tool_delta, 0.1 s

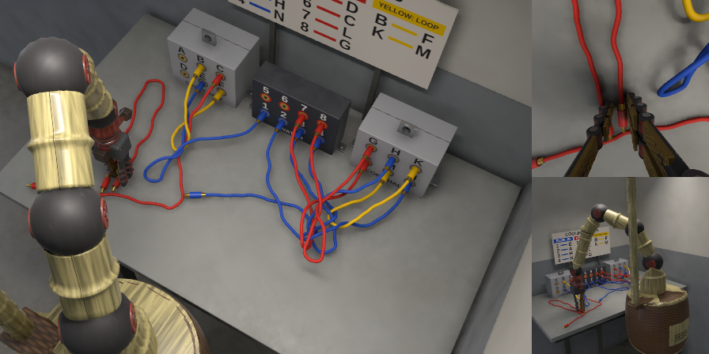R -344 1429 820, -1 100 -1, 92 0 -40, 23. Base. Camera 1450, 2 87 50, 100 -2 0

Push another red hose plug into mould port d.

R499501501 B500500500
